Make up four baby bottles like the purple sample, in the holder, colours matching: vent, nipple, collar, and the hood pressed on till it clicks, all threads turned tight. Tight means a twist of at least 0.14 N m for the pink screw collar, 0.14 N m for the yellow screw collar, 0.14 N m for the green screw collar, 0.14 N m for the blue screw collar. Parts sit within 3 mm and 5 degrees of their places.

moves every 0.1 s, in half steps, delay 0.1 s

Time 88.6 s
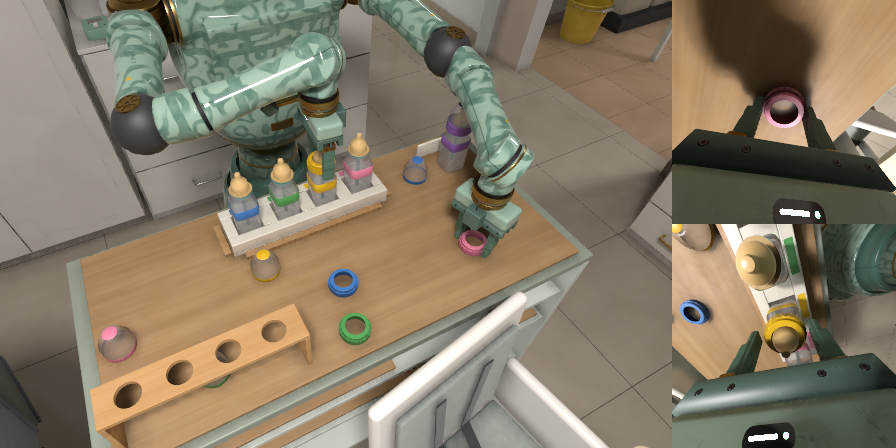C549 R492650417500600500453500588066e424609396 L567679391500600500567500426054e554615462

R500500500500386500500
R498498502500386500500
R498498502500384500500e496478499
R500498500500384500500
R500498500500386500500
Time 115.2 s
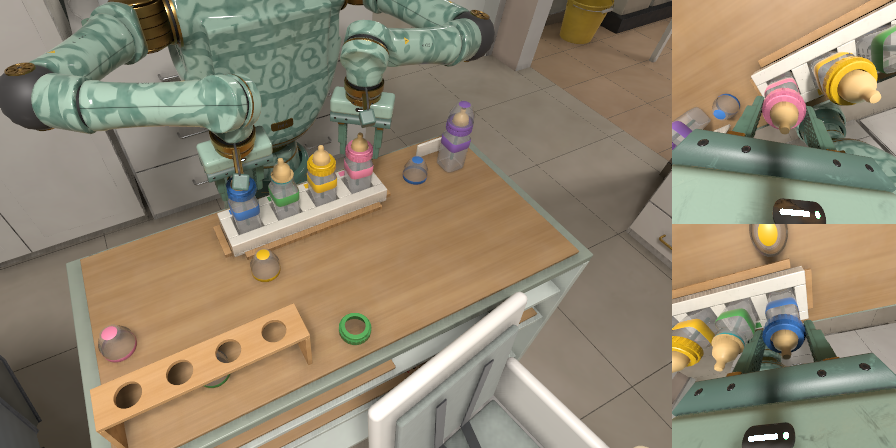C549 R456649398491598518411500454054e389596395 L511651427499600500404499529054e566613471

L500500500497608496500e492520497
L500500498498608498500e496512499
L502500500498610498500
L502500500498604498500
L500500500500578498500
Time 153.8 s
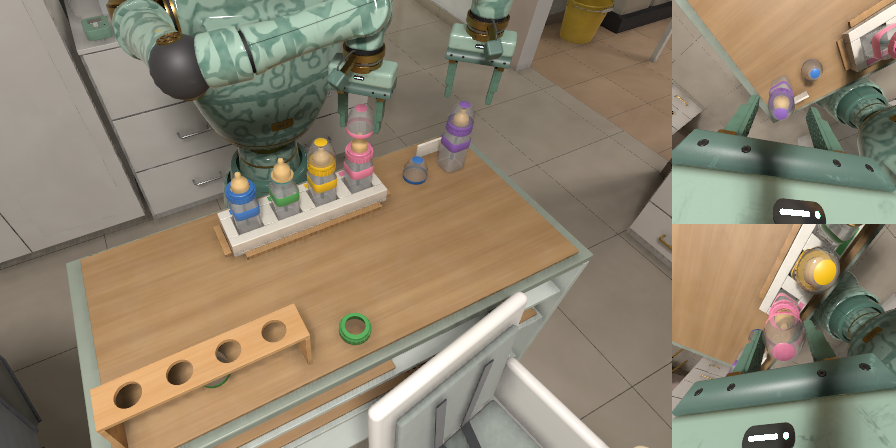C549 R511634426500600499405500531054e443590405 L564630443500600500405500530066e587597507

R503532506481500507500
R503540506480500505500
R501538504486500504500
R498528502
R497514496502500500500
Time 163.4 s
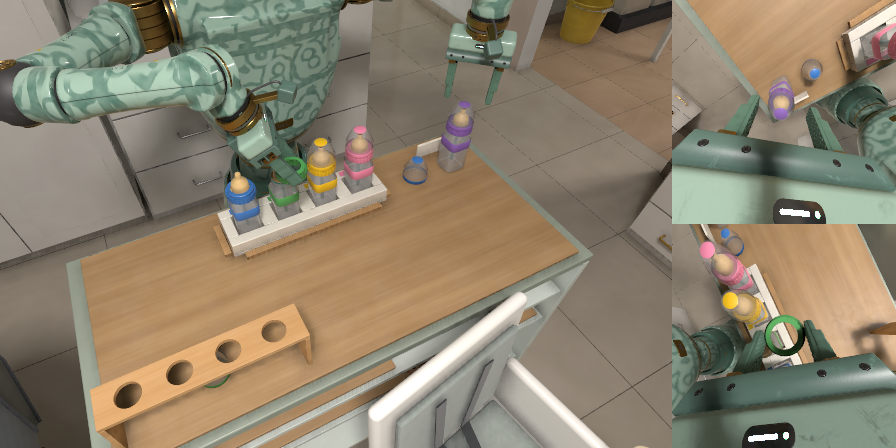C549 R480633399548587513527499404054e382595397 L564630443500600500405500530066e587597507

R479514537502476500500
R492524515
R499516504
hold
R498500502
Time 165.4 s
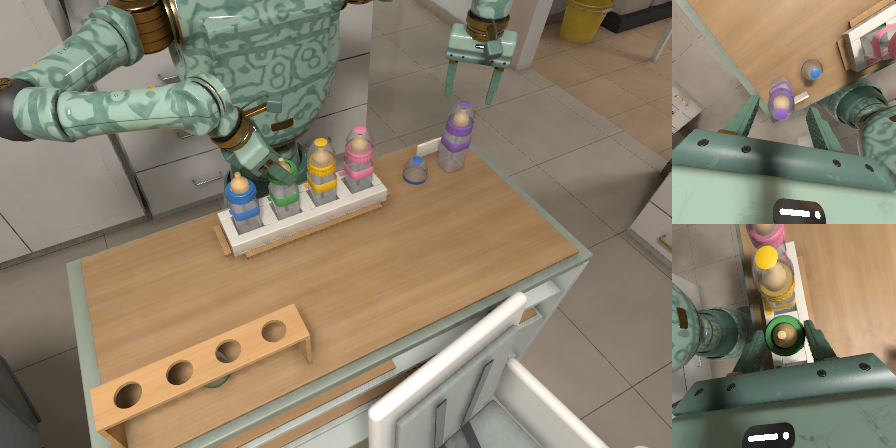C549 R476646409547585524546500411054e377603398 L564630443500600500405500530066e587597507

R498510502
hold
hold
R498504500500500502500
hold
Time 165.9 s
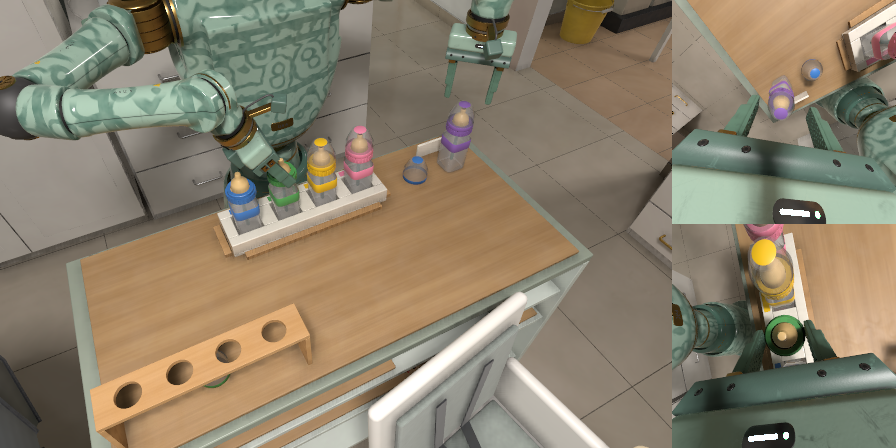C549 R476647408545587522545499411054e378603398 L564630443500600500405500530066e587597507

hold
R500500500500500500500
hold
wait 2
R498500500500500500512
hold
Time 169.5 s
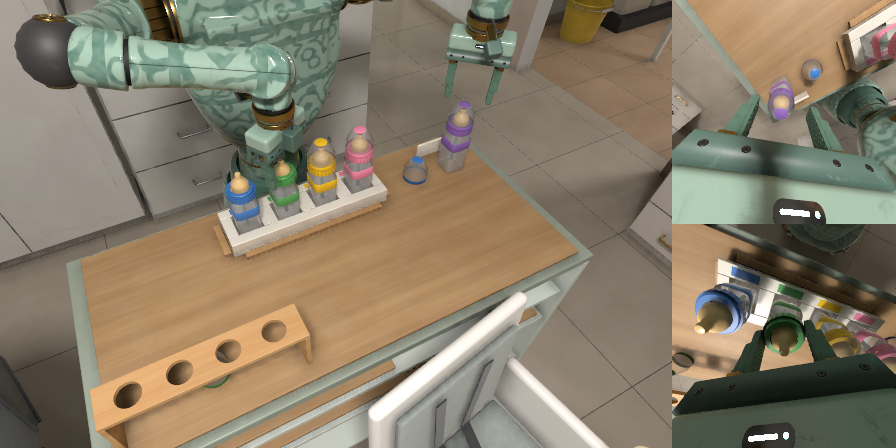C549 R474649408500600500552500585054e404580397 L564630443500600500405500530066e587597507

R500500502498564500500
R500500502498588500500
R500500500498604500500
R498500498500610500500
R498500500500612500500
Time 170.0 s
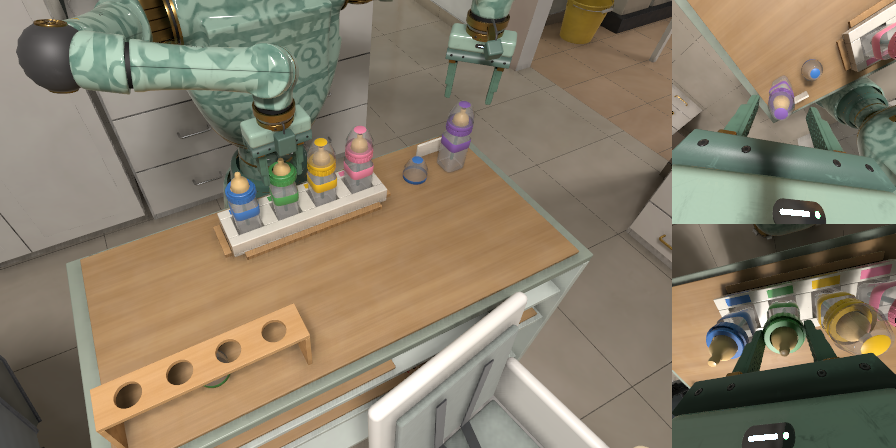C549 R474649408500600500592500539054e404581396 L564630443500600500405500530066e587597507

R500500500498612500500
R500500500498610500500
R500500500498612500500
R498500500498612500500
R500500500498612500500
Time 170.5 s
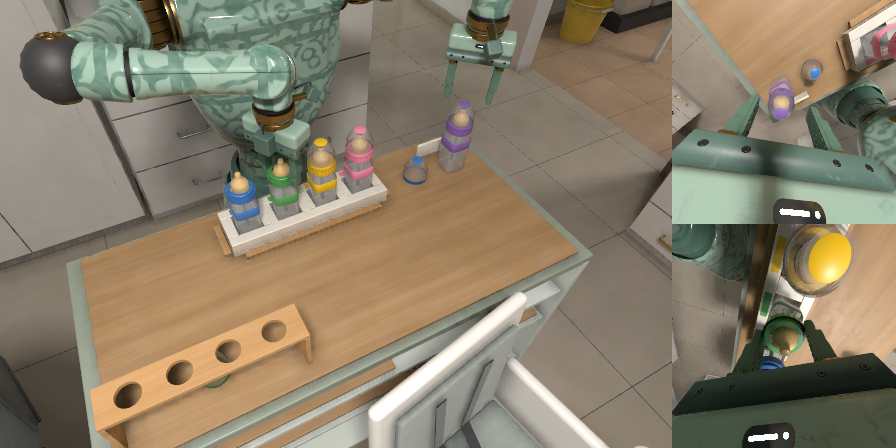C549 R474649408500600500579500439054e403585395 L564630443500600500405500530066e587597507

R500500500500610500500
R500500500498612498500
R500500500498612498500
R500500500498610500500
R500500500498610500500
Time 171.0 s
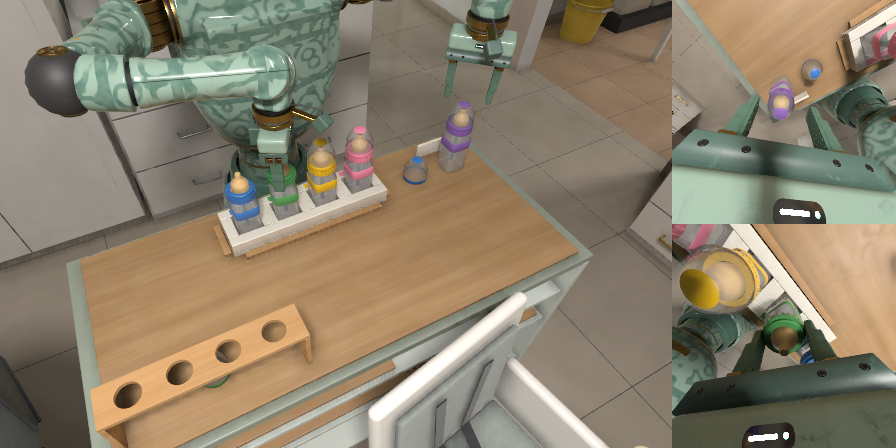C549 R474649408500600500486500401054e403590394 L564629443500600500405500530066e587597507

R500500500498612500500
R498500500498612500500
R498500500498612500500
R500500500498610500500
R500500500498610500500
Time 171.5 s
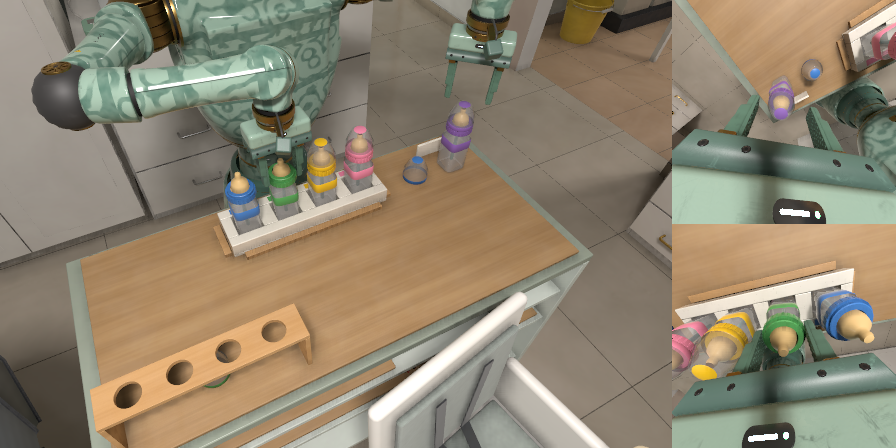C549 R474650408500600500407500463054e403596394 L564630443500600500405500530066e587597507

R500500500500612500500
R498500500500612500500
R500500500498612500500
R500500500498610500500
R500500500500610500500 L500498500
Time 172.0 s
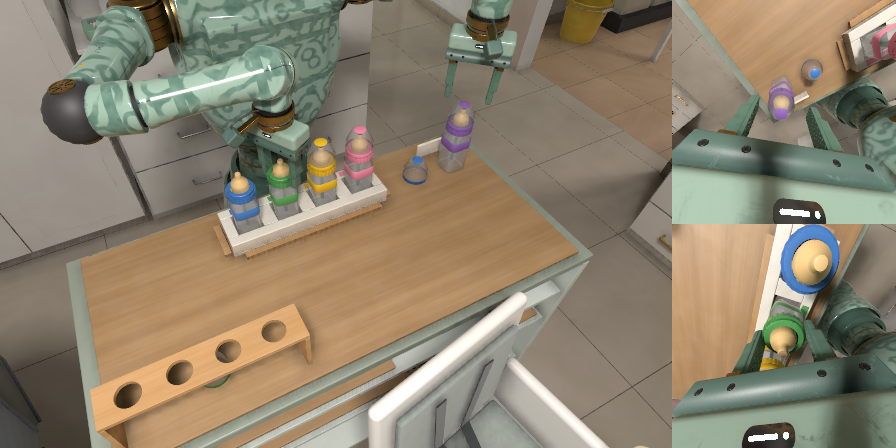C549 R474650408500600500422500562054e404602393 L564630443500600500405500530066e587597507

R500500500500610498500
R500500500498606498500
R500500500498580500500
R500500500498550500512
R500500500498522500500
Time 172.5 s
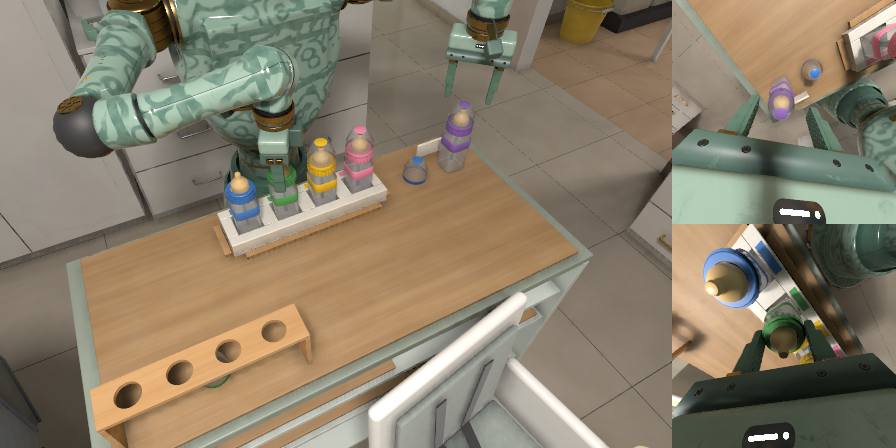C549 R474650408500600500505500600054e404609393 L564629443500600500405500530066e587597507

R500500500500506500500
hold
hold
hold
R498498502500468500500
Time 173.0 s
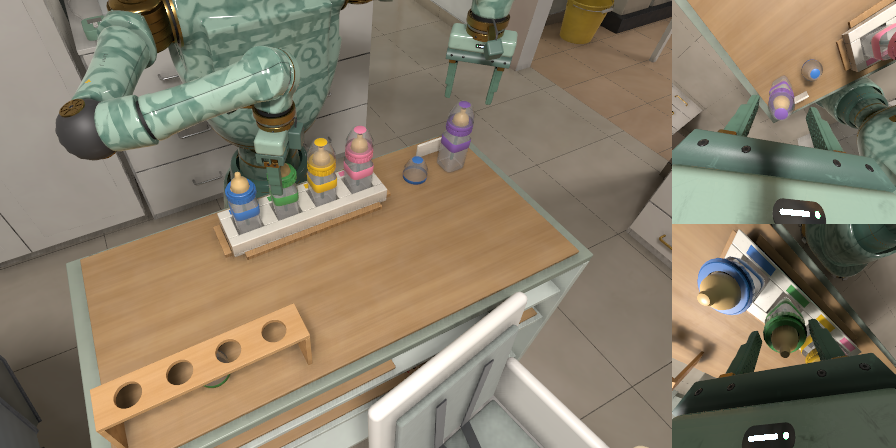C549 R474650408500600500516500599066e405609393 L564629443500600500405500530066e587597507

R498496502500434500500
R498496502500410500500
R498498502500396500500
R500500500500390500500
R500500500500388500500
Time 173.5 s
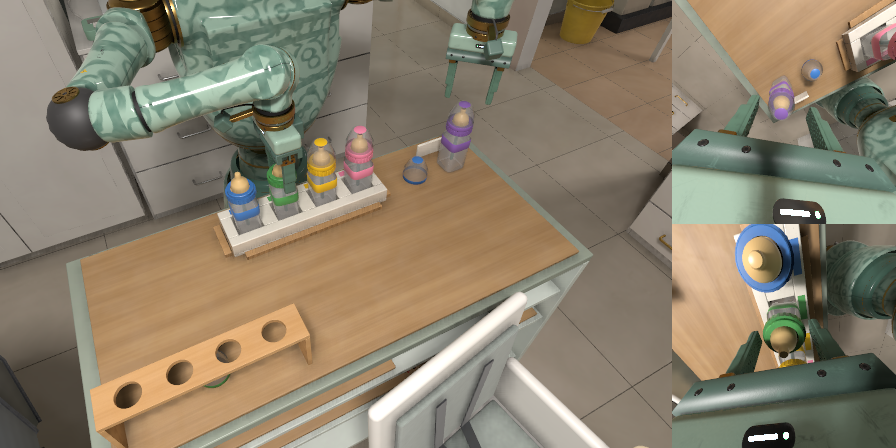C549 R474650408500600500445500584066e404604393 L564629443500600500405500530066e587597507

R498498500500388500500
R498498502500388500500
R500498502502390500500
R500498500502390500500
R500498500500388500500
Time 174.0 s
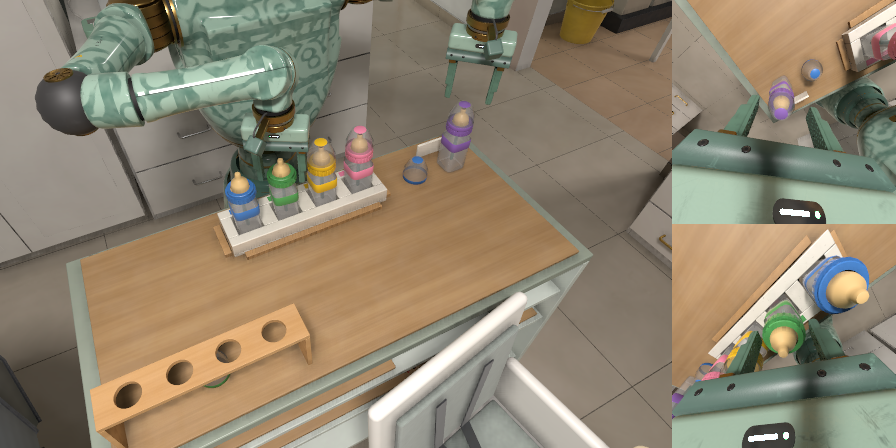C549 R474650408500600500400500494066e403597393 L564629443500600500405500530066e587597507

R498498500500388498500
R498498502500388500500
R498500502500388500500
R500500500500388500500
R500498500500390500500
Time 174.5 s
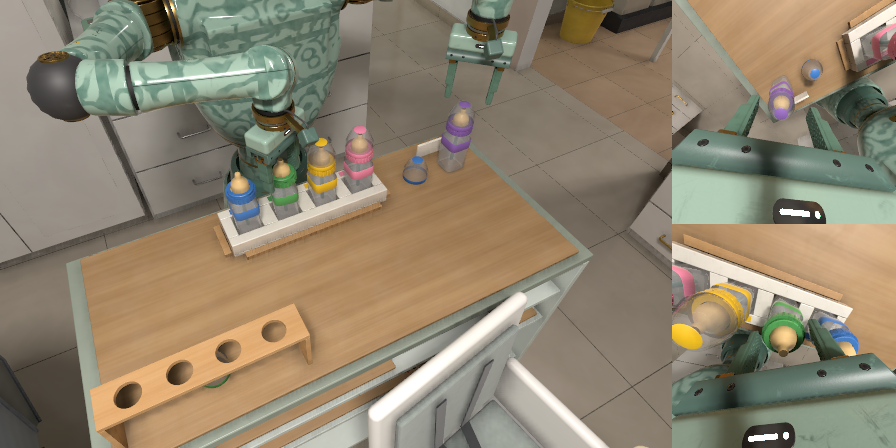C549 R474650408500600500456500410066e403591394 L564629443500600500405500530066e587597507

R500498502500390500500
R500500502500388500500
R500500500502390500500
R500498500502388500500
R498498502500388500500
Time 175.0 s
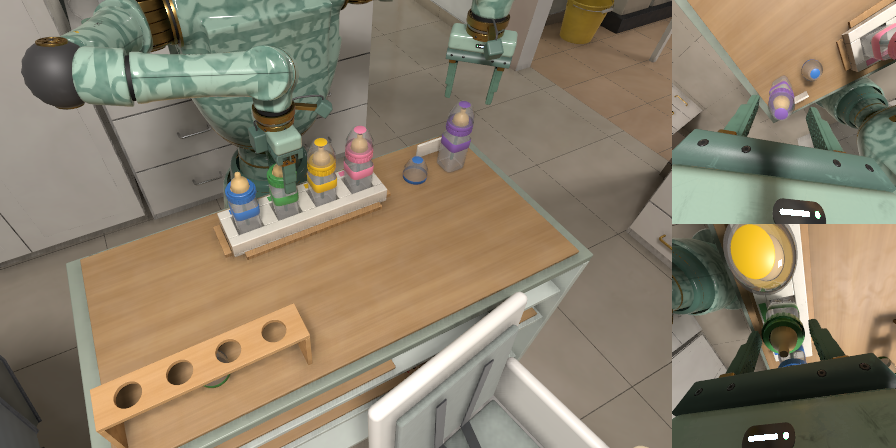C549 R474650408500600500556500417066e403587395 L564629443500600500405500530066e587597507

R498498502500388500500
R500498500500388500500
R500500500500390500500
R500500502500390500500
R498498502500388500500
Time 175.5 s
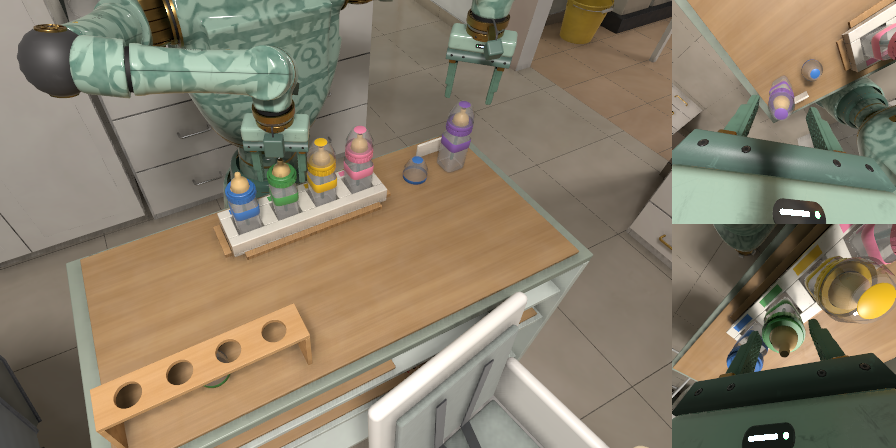C549 R474650408500600500600500508066e403582396 L564629442500600500405500530066e587597507

R498498500500388500500
R498500500500394500500
R500498500500422500500
R500498500500452500484
R500498500500478500500
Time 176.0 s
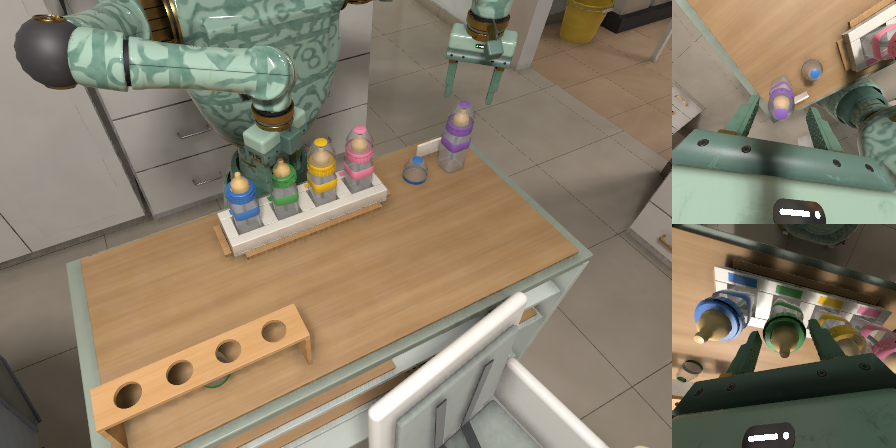C549 R474650408500600500557500582064e404580397 L564629443500600500405500530066e587597507

R498500502500494500500
hold
R500500500500506500495
R500500500500532500500
R500500500500564500500
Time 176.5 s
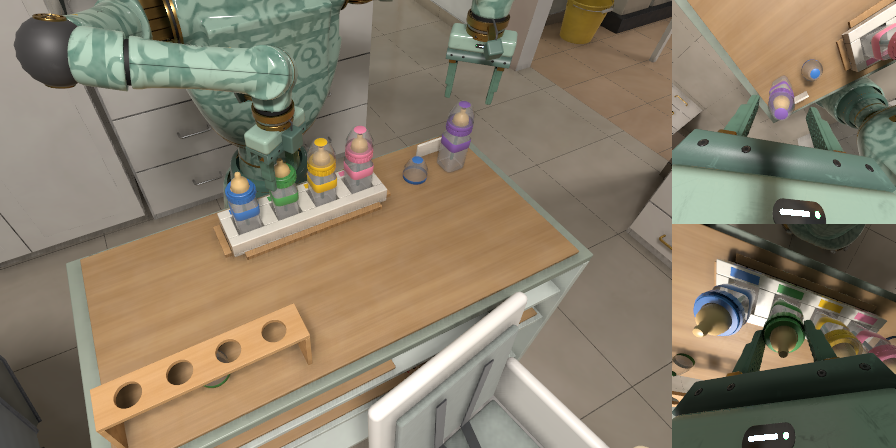C549 R474650408500600500555500583054e404579397 L564629443500600500405500530066e587597507

R498500500500590500500
R498500500500604500500
R500500502500610500500
R500500502500612500500
R500500500500614500500
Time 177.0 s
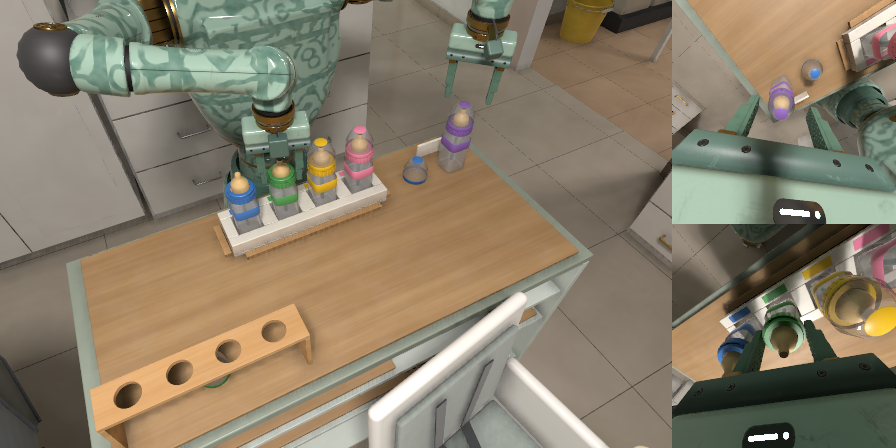C549 R474650408500600500600500508054e403582396 L564629443500600500405500530066e587597507

R500500500500612500500
R500500500500612498500
R500500500498612498500
R500500500498612500500
R500500500498614500500
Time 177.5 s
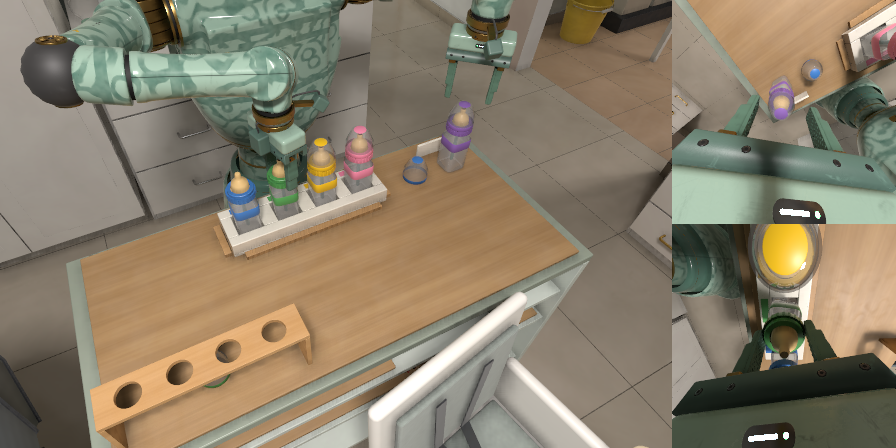C549 R474650408500600500555500417054e403586395 L564629443500600500405500530066e587597507

R500500500498612498500
R500500500498614498500
R500500498498612500500
R500500498498612500500
R500500498498612500500
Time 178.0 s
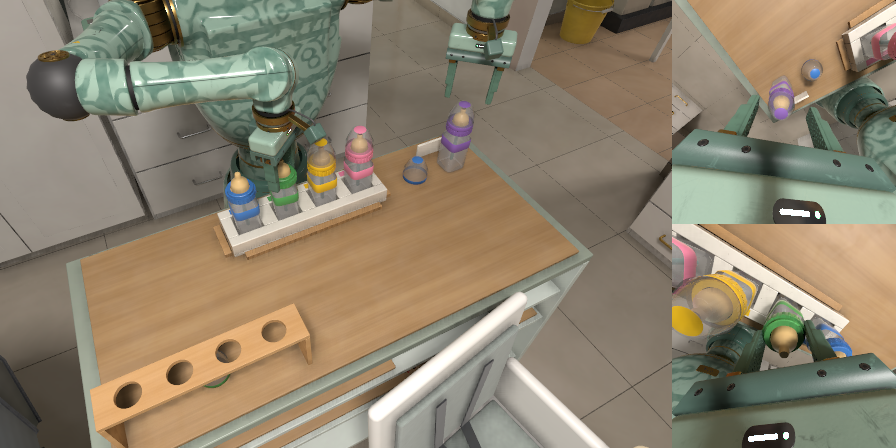C549 R474650408500600501454500411054e403591394 L564629443500600500405500530066e587597507

R498500500498614500500
R498500500498612500500
R498500500498612500500
R498500500500612502500
R500500500500614502500
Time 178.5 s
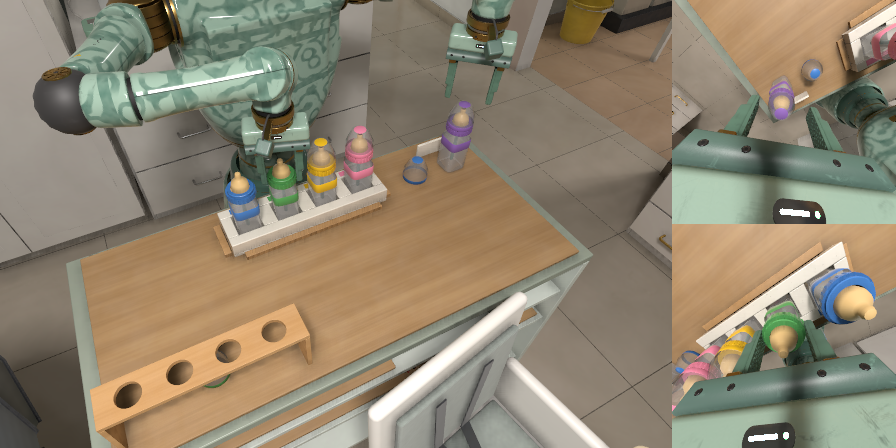C549 R474650408501600500400501496054e403597393 L564629443500600500405500530066e587597507

R500502500500614502500
R498502502498612500500
R498500502498612500500
R500500500500612500500
R500500500500612500500
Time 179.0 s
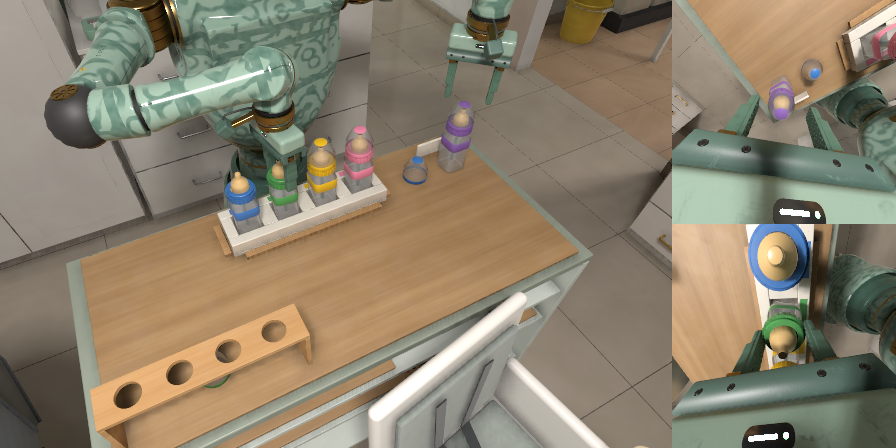C549 R474651408500600499449500586054e403603393 L564629443500600500405500530066e587597507

R500500500500606500500
R500500500500580498500
R500500500500550498512
R500500500500524500500
hold
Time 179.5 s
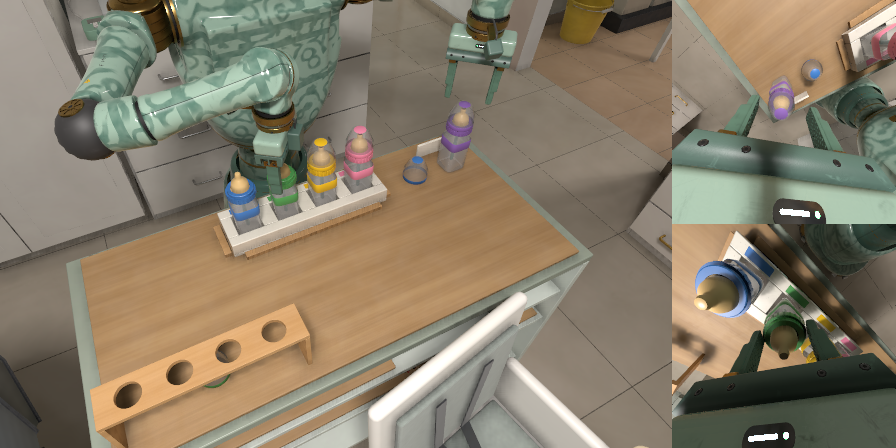C549 R474651408500600500520500598066e404609393 L564629443500600500405500530066e587597507

hold
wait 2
R498500502498466500500
R498498502498432498500
R500498500500410500500
R500498500500396500500
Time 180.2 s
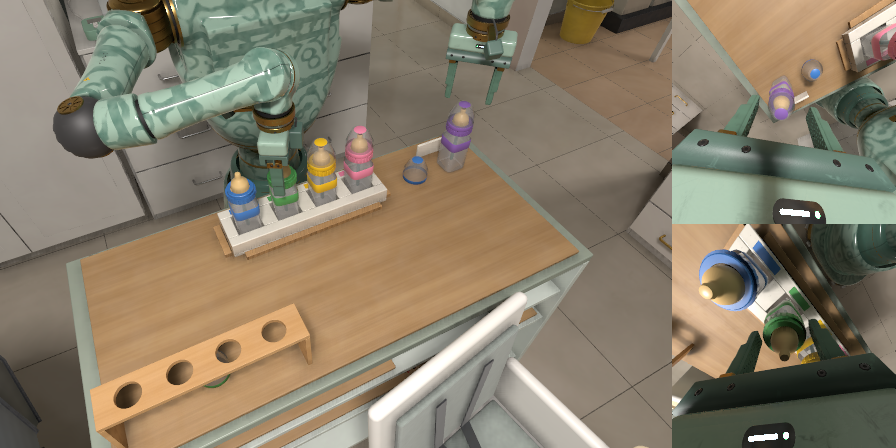C549 R474651408500600499496501600066e404608393 L564629442500600500405500530066e587597507

R500498500500390500500
R498498502500388500500
R498500502500388500500
R498500500500388500500
R500498500500388500500
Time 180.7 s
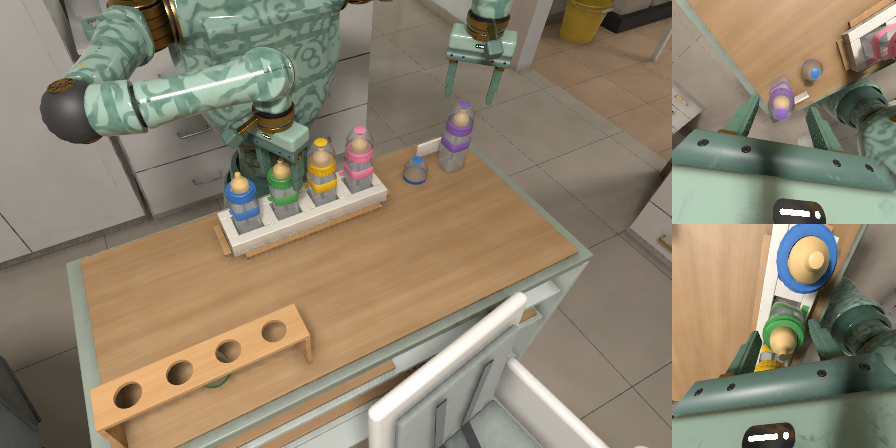C549 R474651408500600499412500548066e403600393 L564629443500600500405500530066e587597507

R500498500500392500500
R500498502500420500500
R500498500500452500484
R498498500500478500500
hold
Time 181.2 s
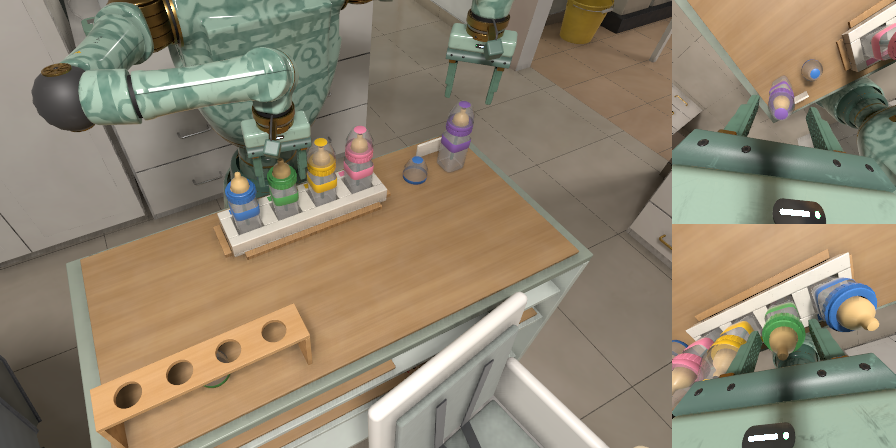C549 R474651408500600500405500469066e403595394 L564629443500600500405500530066e587597507

R500500502500500500500
R500500502500504500500
R500500500500526500495
R498500500500552500500
R498500502500572500500
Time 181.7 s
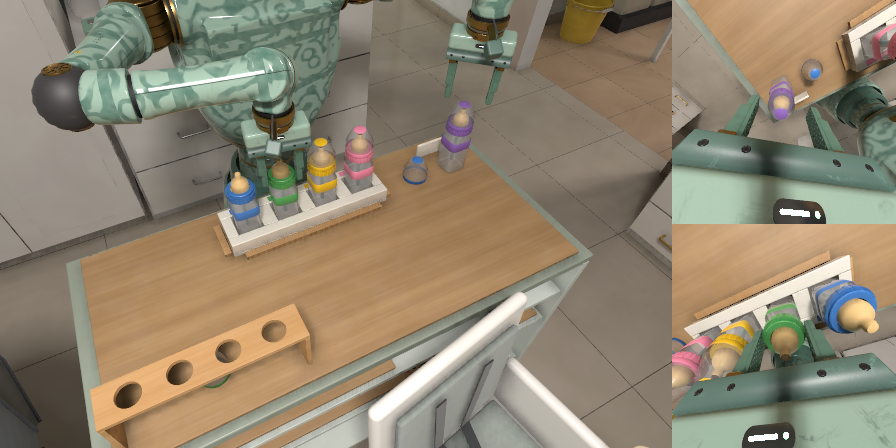C549 R474651408500600500403500474054e403596394 L564629443500600500405500530066e587597507

R500500502500584500500
R500500502500588500500
R500500500500588500500
R500500500500580498500
R500500500500572498500
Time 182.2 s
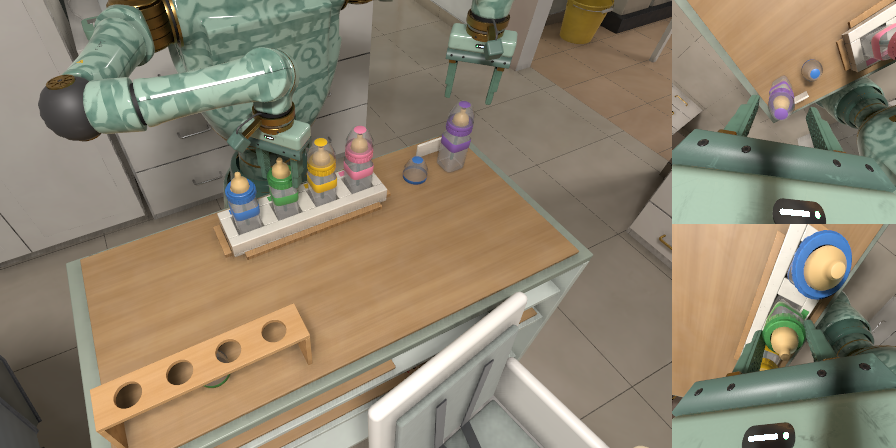C549 R474651408500600500412500548054e403600393 L564629442500600500405500530066e587597507

R500500500500564498500
R500500500500556500500
R500500500500542500500
R500500500498530500500
R500500500498520500500
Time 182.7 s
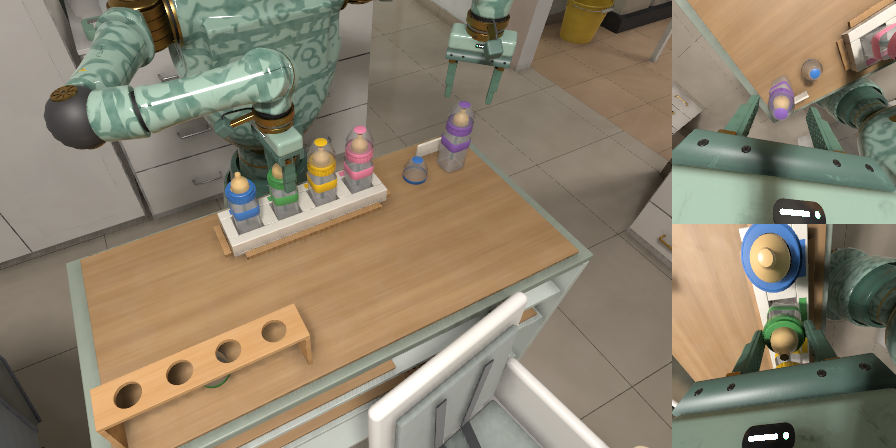C549 R474651408500600500449500586055e403604393 L564629443500600500405500530066e587597507

hold
hold
R500500500500488500500
R500500500500476500500
R500500500500480500500
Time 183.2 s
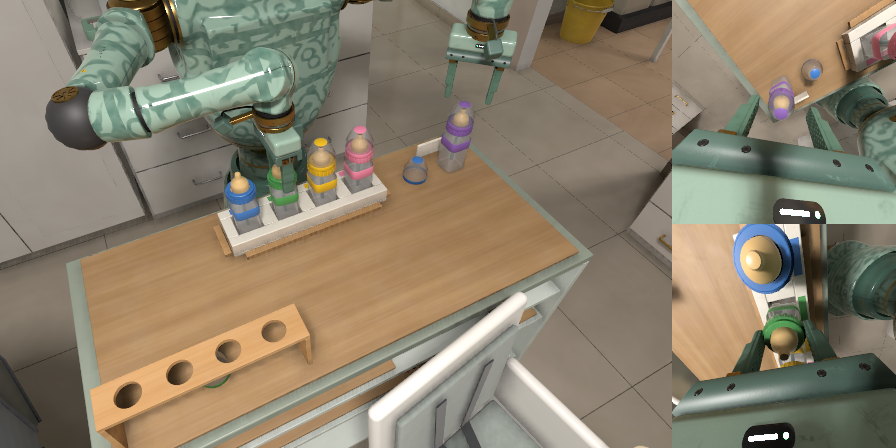C549 R474651408500600499452500588054e404604393 L564629443500600500405500530066e587597507

R500500502500492500512
hold
hold
hold
hold
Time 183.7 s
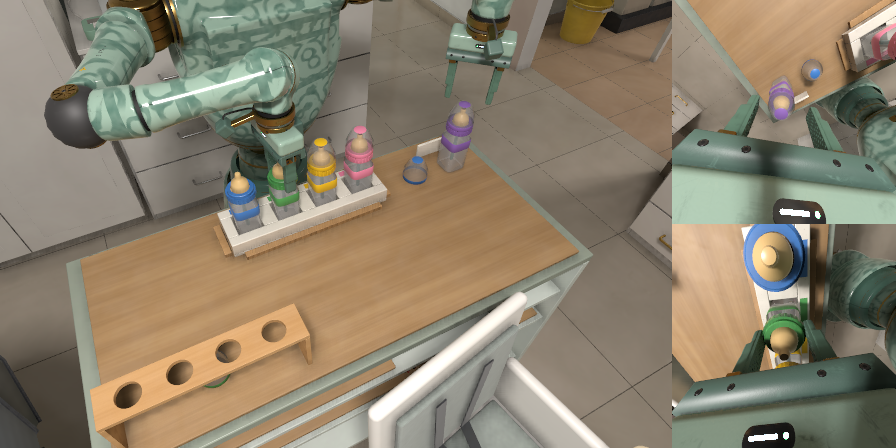C549 R474651408500600499445501583054e404603393 L564629443500600500405500530066e587597507

hold
R498496500
R498482500
R498464502
R500432502
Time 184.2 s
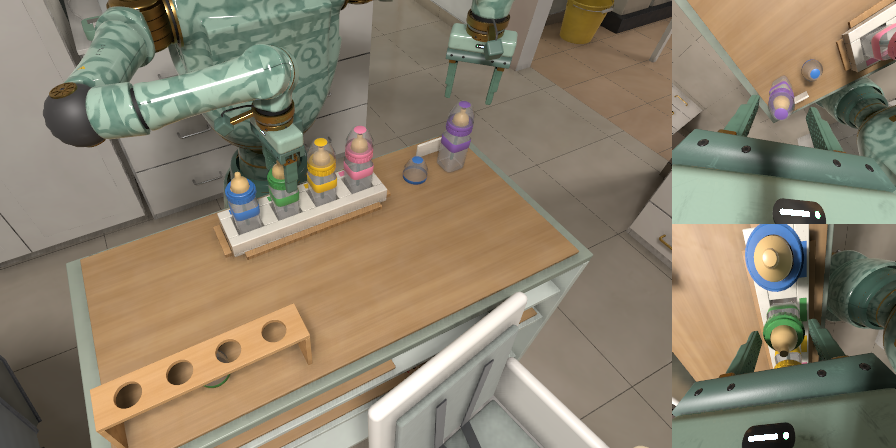C549 R474649408500600499445500583066e403603393 L564629442500600500405500530066e587597507

R500408498500498500500
R491408481498488502500
R482430460495476507500
R472478431492462511500
R466522406488450512503
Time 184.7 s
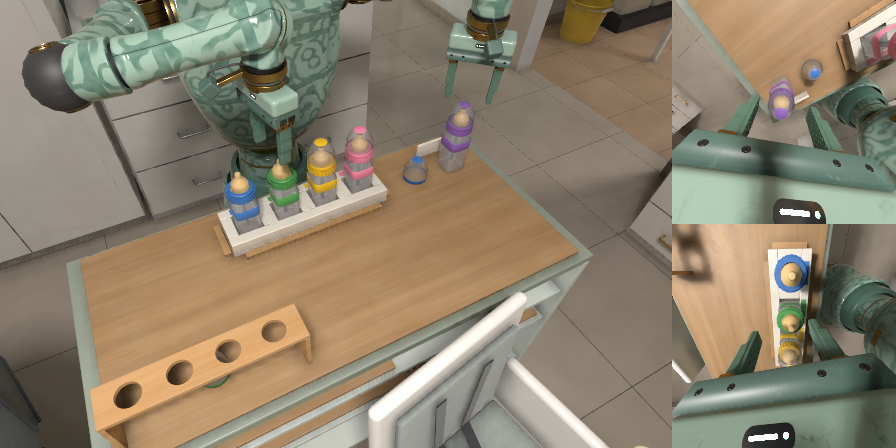C549 R472629402497600497434501575066e403588395 L564629443500600500405500530066e587597507

R462546394484442512500
R462554392481440511500
R462556392479442509500
R464556394479442507500
R466556394478442503500
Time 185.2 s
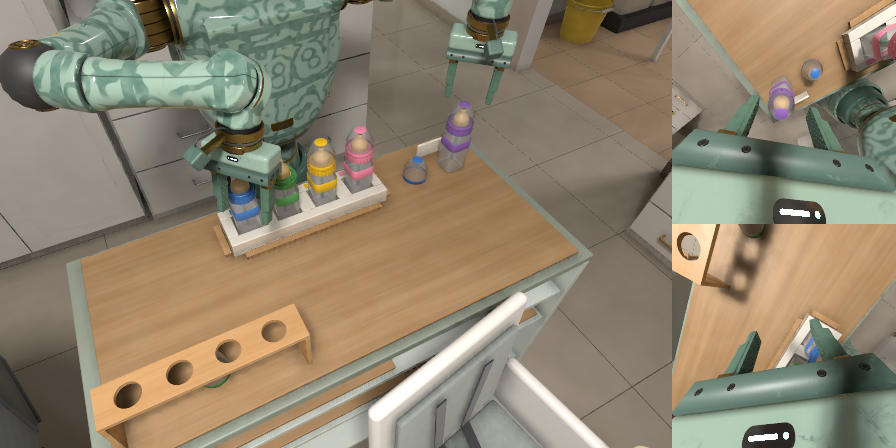C549 R461642373493597478405500531069e394588395 L564629443500600500405500530066e587597507

R468554393476442501503
R468554391476442499500
R468554393477442497504
R472552401479444495500
R475546413481450493500
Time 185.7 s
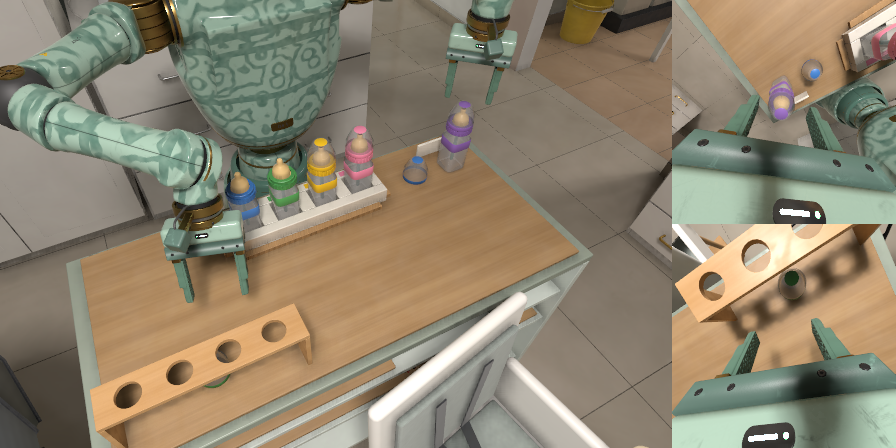C549 R452656344509591460403500478073e383598396 L564629443500600500405500530066e587597507

R483532436485464494500
R488520461489478495500
R495510482493488497500
hold
hold
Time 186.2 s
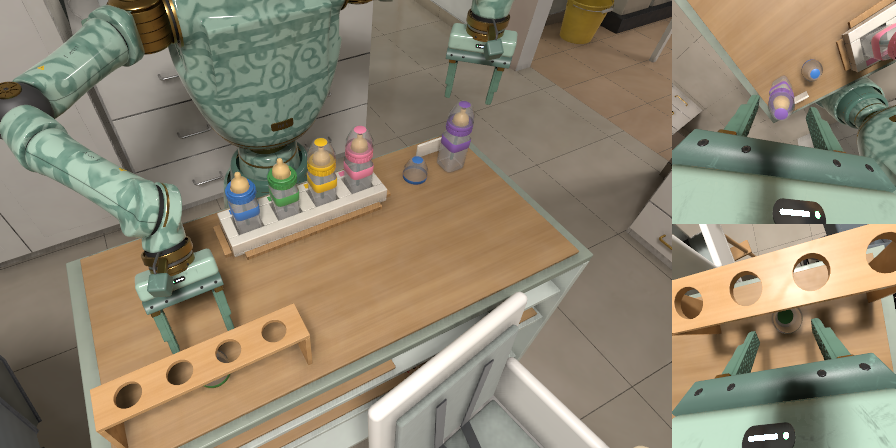C549 R449663332523587456411500454073e377605398 L564629443500600500405500530066e587597507

hold
hold
R501516494
R502534486
R505544479
R507546477
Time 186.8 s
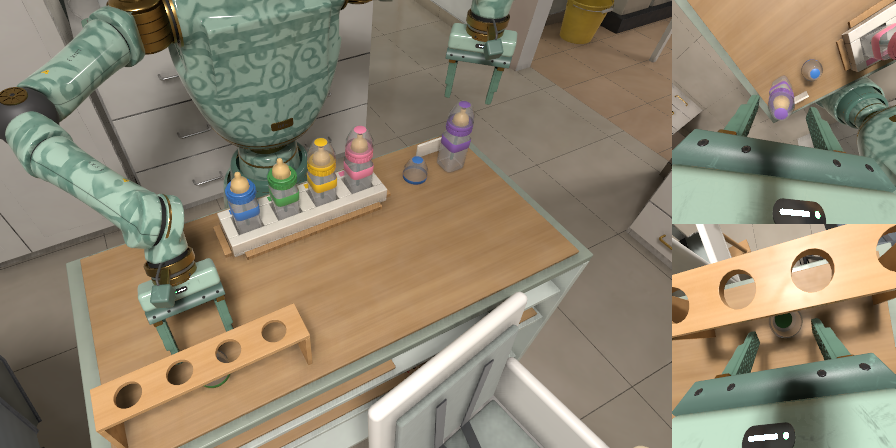C549 R449668329523587456411500454073e379607397 L564629442500600500405500530066e587597507

R509542478
R508532485
R505516493
R502504498500502500500
hold
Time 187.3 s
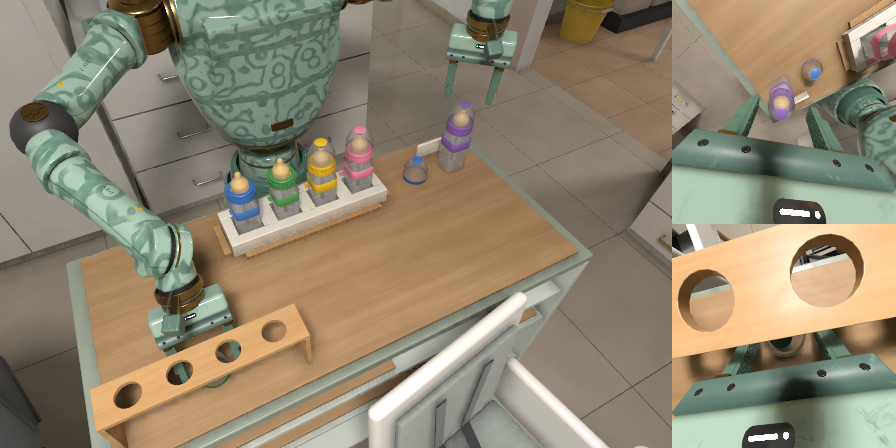C549 R451677325523587456411500454073e385612396 L564629442500600500405500530066e587597507

R500498500500500500476
R498498500
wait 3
R500500502500500500494
hold
hold
R492496515
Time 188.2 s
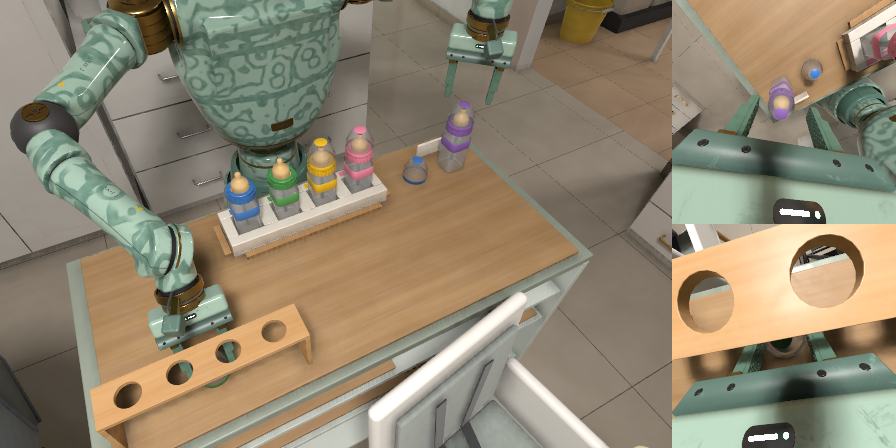C549 R451677325522587456411500455054e385612396 L564629443500600500405500530066e587597507

R485494533 L500498500498500500500
R476486544 L498498502
R475474552
R492448558500492500500
R513426565502484500500
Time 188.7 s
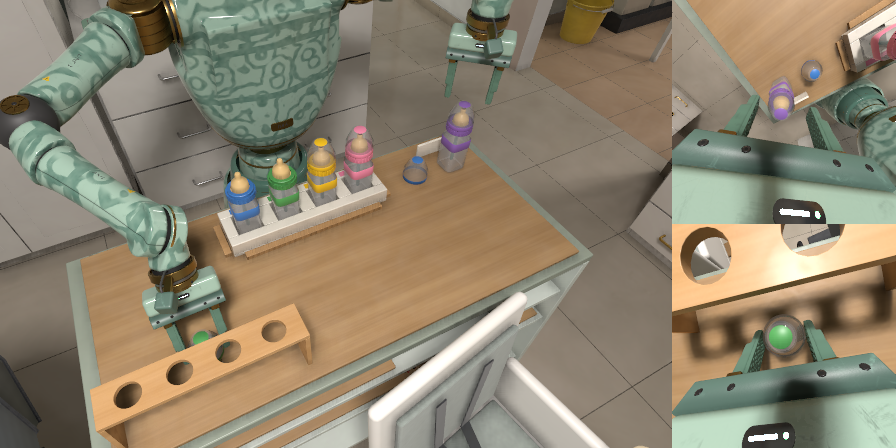C549 R447674334523587455411500455054e376610399 L564629443500600499405500530066e587597507

R530422581502476500500e475460510
R540430597500468500500
R544436607500466500500
R544436609502466500500
R544436611502466500500
